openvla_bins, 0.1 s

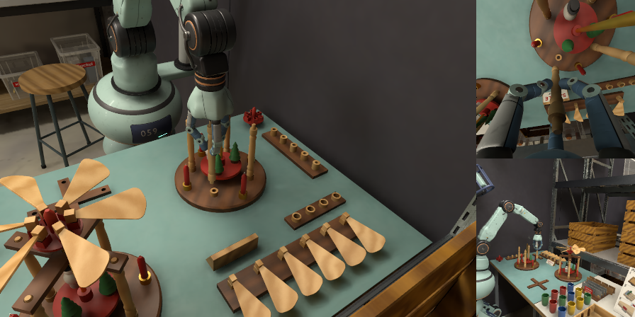R -60 -29 750, -4 78 63, 98 14 -12, 13, tips 0 -14 147, 13 7 147, -12 8 147. Base. Camera 1432, 4 -78 -62

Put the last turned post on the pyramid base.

128 134 132 128 128 128 0 128 128 128 128 128 128 128 128 128 128 128 128
